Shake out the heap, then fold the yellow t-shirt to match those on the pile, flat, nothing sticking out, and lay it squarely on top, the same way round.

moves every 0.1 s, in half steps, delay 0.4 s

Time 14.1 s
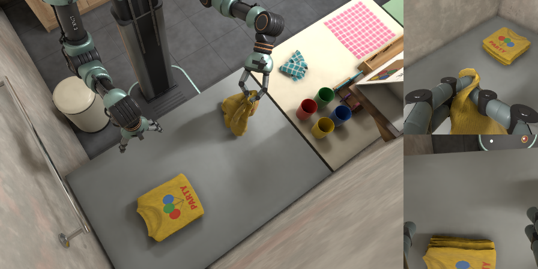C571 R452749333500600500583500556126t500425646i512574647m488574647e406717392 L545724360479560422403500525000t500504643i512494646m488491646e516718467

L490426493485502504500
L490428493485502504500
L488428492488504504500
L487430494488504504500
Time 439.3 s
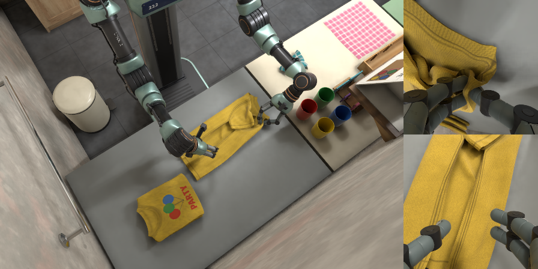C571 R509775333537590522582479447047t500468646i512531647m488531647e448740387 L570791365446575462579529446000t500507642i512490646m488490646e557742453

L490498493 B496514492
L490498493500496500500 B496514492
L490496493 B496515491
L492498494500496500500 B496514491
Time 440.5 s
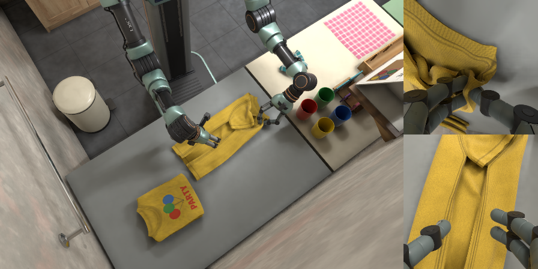C571 R512775343539590519578479442047t500468646i512531647m488531647e455740401 L570791365446575462579530446000t500507642i512490646m488490646e564742457

L491496491500496500500 B495517490
L490498489500496500500 B495517490
L491498490500496500500 B495517490
L489498491500496500500 B495517490
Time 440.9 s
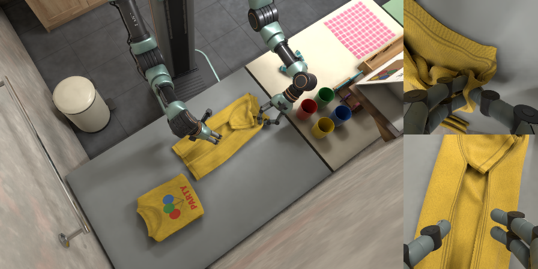C571 R513775347539590518577479439047t500468646i512531647m488531647e457740406 L570791365446575462579529446000t500507642i512490646m488490646e566742459

L489498491500496500500 B495518490
L488496491500496500500 B495518490
L491498490500496500500 B495518490
L491498490498496499500 B495518489
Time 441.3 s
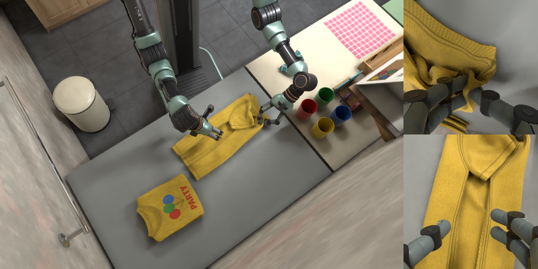C571 R515775351540590517575479437047t500468646i512531647m488531647e461740412 L570791365446575462579529446000t500507642i512490646m488490646e570742460

L489498489498496499500 B495518489
L489496490500496500500 B494518489
L489498490500494500500 B494518490
L489496490 B495518490
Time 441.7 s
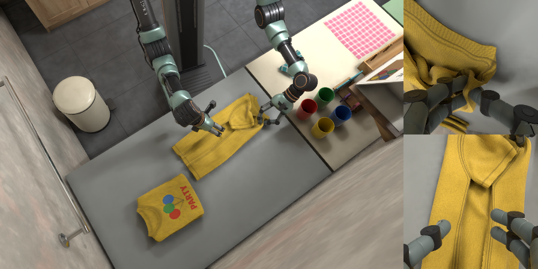C571 R517775355540590515573479435047t500468646i512531647m488531647e464740417 L570791365446575462579530446000t500507642i512490646m488490646e573742461

L488498492500496500500 B495518490
L491498491500496500500 B495518489
L490498491500496500500 B495518489
L488496490500496500500 B495518489
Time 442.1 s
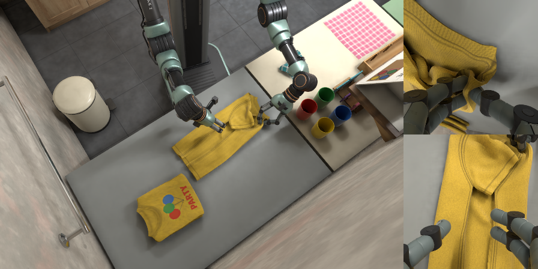C571 R518775359541590514571479433047t500468646i512531647m488531647e468740423 L570791365446575462579529446000t500507642i512490646m488490646e576742463

L488498490500494500500 B494518490
L490498491 B494518490
L490498491500496500500 B495519490
L491496489500496500500 B495518489
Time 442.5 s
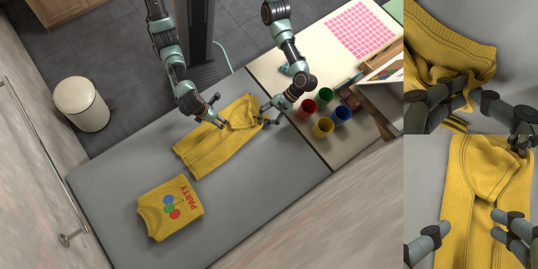C571 R520775362541590513569479431047t500468646i512531647m488531647e472740428 L570791365446575462578529445000t500507642i512490646m488490646e579741464

L489498489500496500500 B495518489
L490498491498496499500 B495517490
L488498491498496500500 B495518490
L492498492500496500500 B495517490
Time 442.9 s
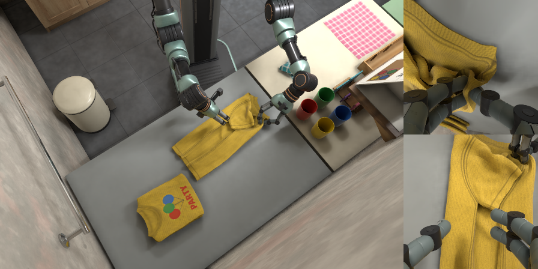C571 R522775367541590512567479429047t500468646i512531647m488531647e476740434 L570791365446575462579530446000t500507642i512490646m488490646e583740465

L490496491500496500500 B495518490
L490496491500494500500 B495518490
L490498491 B495517490
L492498490500496500500 B495516490
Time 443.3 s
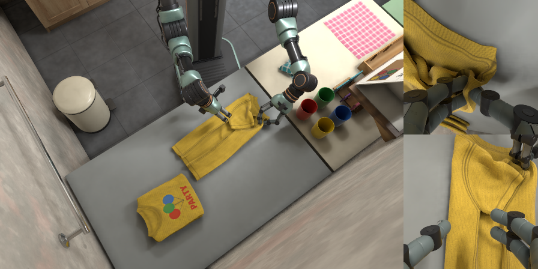C571 R524775370542590511565479427047t500468646i512531647m488531647e480740439 L570791365446575462578529445000t500507642i512490646m488490646e586740465

L491498492500496500500 B495516490
L489496492500496500500 B495517490
L491498492500496500500 B495516491
L492498490498496500500 B495516491
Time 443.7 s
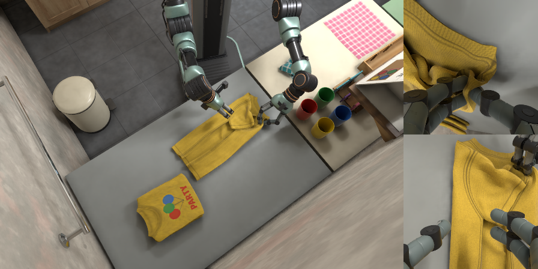C571 R527775374542590509563479425047t500468646i512531647m488531647e484740444 L570791365446575462578530446000t500507642i512490646m488490646e590739466

L491498492498496500500 B495516491
L489496492500496500500 B496516491
L493498493500496500500 B496515491
L493498493500496500500 B496515491
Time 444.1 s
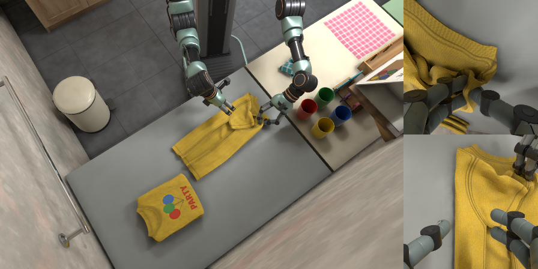C571 R529775377542590508561479423047t500468646i512531647m488531647e488740448 L570791365446575462579530446000t500507642i512490646m488490646e593738466

L491498493 B495515491
L491496493500496500500 B496514492
L491496493 B496514492
L491496493500496500500 B496514492
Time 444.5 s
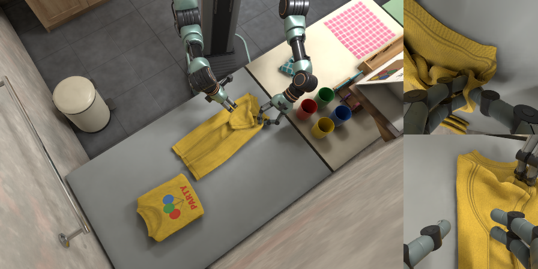C571 R531775380542590507558479422047t500468646i512531647m488531647e492740452 L570791365446575462579529446000t500507642i512490646m488490646e596737466

L493498493 B496513492
L495498495500498500500 B496513493
L495496495498496500500 B496513493
L494498495 B496513493
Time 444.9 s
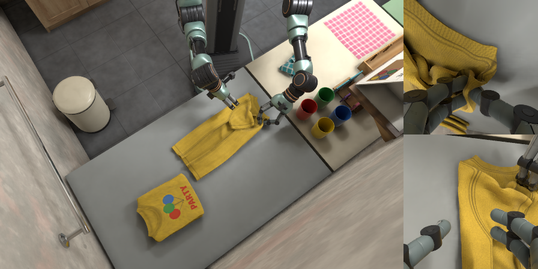C571 R533775383543590506557479420047t500468646i512531647m488531647e496740456 L570791365446575462579529446000t500507642i512490646m488490646e599735466

L492498495500498500500 B497512493
L493496493500498500500 B497512493
L494498495500496500500 B497511493
L494498495 B496511493
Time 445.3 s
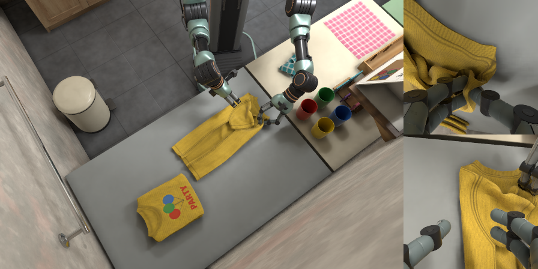C571 R535775386543590505555479419047t500468646i512531647m488531647e500740460 L570791365446575461579529446000t500507642i512490646m488490646e602734466

L494496497500498500500 B497510494
L494496498500498500500 B497510494
L494498496 B497509495
L494498496500498500500 B497509495
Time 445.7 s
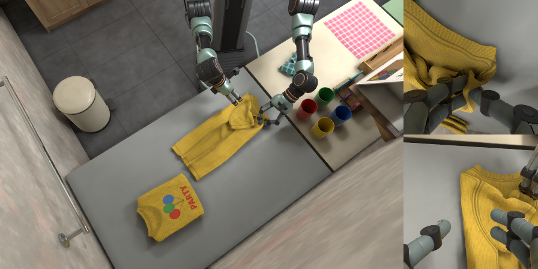C571 R537775388543590504553479418047t500468646i512531647m488531647e503740463 L570791365446575462579529446000t500507642i512490646m488490646e605733466

L496496498 B498509495
L496496498500498500500 B498509495
L496498496500498500500 B497508495
L496498498 B497507496
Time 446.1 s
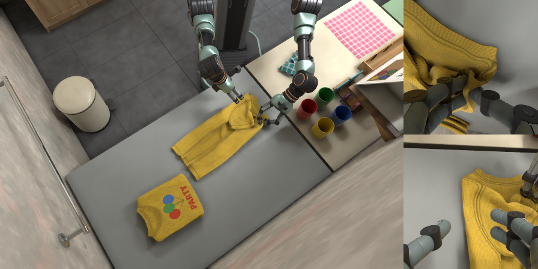C571 R538775390543590504552479417047t500468646i512531647m488531647e506740465 L570791365446575462578530445000t500507642i512490646m488490646e607731465

L496496500498498500500 B498507496
L496496500 B499506496
L498498500500498500500 B498506496
L498498500 B498505497
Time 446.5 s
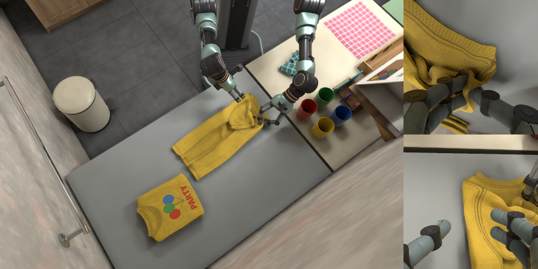C571 R540775392543590503551479416047t500468646i512531647m488531647e508740467 L570791365445575462578530445000t500507642i512490646m488490646e609730465

L498496500500498500500 B498505497
L498496500 B499504498
B499504498
L498498500 B499504498
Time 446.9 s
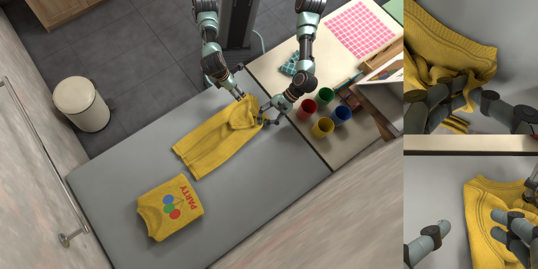C571 R540775393543590503550479416047t500468646i512531647m488531647e510740469 L570791365446575462578529445000t500507642i512490646m488490646e611729465

L498496500500498500500 B499503498
B499503498
hold
B500502499
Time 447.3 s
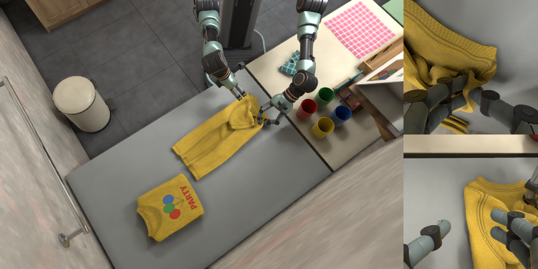C571 R541775394543590502549479416047t500468646i512531647m488531647e511740470 L570791365446575462578529445000t500507642i512490646m488490646e612729464

L500498502
hold
hold
hold
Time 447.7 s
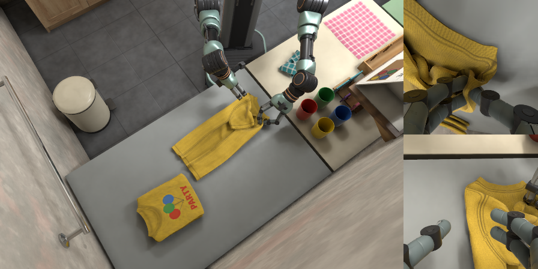C571 R542775394543590502549479415047t500468646i512531647m488531647e512740471 L570791365446575462579529446000t500507642i512490646m488490646e612728464

R510506504t500501500i500499500m500499500
R520514505500500502500
R524520505500502504500
R522522505
R518522505500500504500
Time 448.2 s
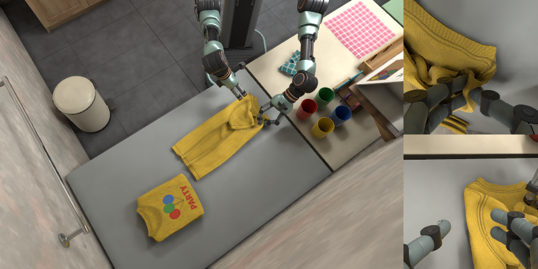C571 R542775394543590502549479415047t500468646i512531647m488531647e512740471 L570791365446575462579529446000t500507642i512490646m488490646e612728464

R516522503
R514524502500502502500
R514524502500502502500
R512528502
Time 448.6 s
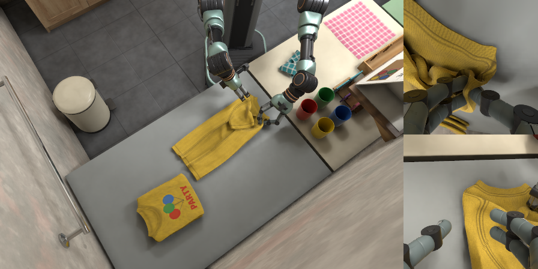C571 R546779394541591502548480415045t500468646i512531647m488530647e516741472 L570791365446575462579529446000t500507642i512490646m488490646e612728464

R510528500
R506528500
R504524500
R502522502
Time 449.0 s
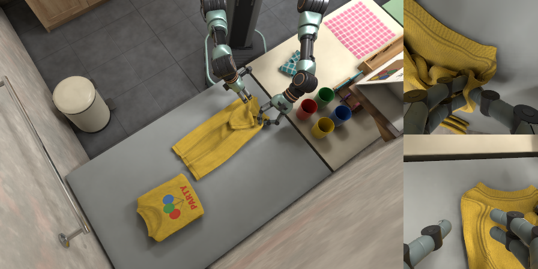C571 R549785395540592502548481415045t500468646i512530647m488530647e519741472 L570791365446575462579529446000t500507642i512490646m488490646e612728464

R502516502
R500510502
R500506502t500501500i500499500
R500506500496502500500t500505499i500496499m500497499
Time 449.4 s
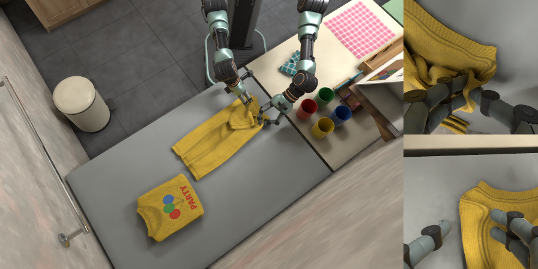C571 R550791394540592502549481415045t500468646i512530647m488530647e519741473 L570791365446575462579529446000t500507642i512490646m488490646e612728464

R502506498494502498500t500509498i500492498m500493499
R504504498494502496500t500517495i500487496m500487497
R504504496494502496500t500517495i500486497m500486497
R504500496494502496500t500517494i500485496m500485496
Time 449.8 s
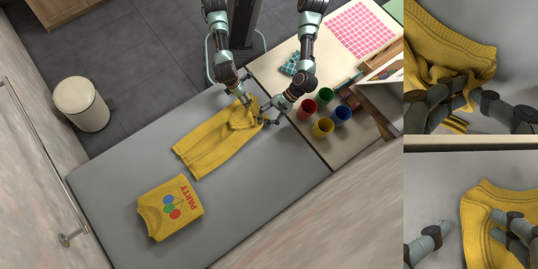C571 R550793394540592502549481415045t500469646i512530647m488530647e519741473 L570791365446575462579529446000t500507642i512490646m488490646e612728464

R502496500492502496500t500514496i500487497m500487497
R502496500492504496500t500508498
R502498500492504496500t500503501i500496500m500496500
R502498498492504494500t500500502i500499501m500498501
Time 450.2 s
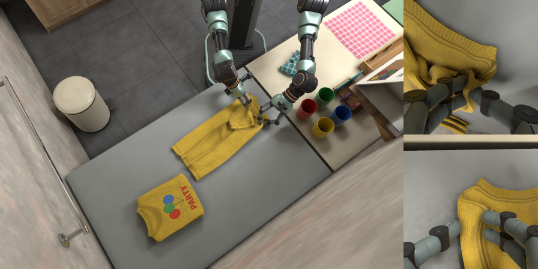C571 R551794393541591498547477415018t500484641i512519644m488519644e519742474 L570791365446575462579529446000t500507642i512490646m488490646e612728464

R502500498490504494500t500499502i500499501m500499501
R502498498488504492500t500499502i500499501
R504498500484506489500t500502500i500498500m500497499
R504498500480508487500t500510496i500491497m500491497
